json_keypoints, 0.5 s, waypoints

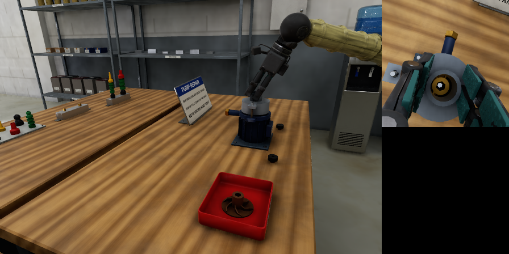R 706 -377 186, 46 3 -89, 9 -100 1, 41. Camera 491 471 390, 46 -81 -36, -88 -48 -3
{"arm": {"points": [650.2, -380.7, 292.2, 703.0, -346.5, 185.5, 708.5, -407.6, 186.2]}}

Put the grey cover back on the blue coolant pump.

{"arm": {"points": [650.1, -380.4, 289.1, 703.4, -351.8, 182.5, 707.9, -401.4, 183.1]}}
